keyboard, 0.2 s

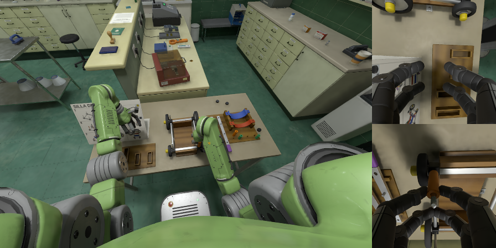R 79 664 336, -3 96 27, -99 1 -14, 11, tips 18 -14 146, 18 13 146, -18 5 143, -18 -6 143. L -286 607 375, 26 96 -7, 14 -11 -98, 29, tips 18 22 146, 18 -23 147, -18 -22 146, -18 23 147. Base. Head -8 56. Camera 790, 0 83 56, 100 0 0

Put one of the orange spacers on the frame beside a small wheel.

R> a1 f4 x11 thumb 0 -16 7 index 0 22 11 middle 0 15 8 ring 0 -15 8
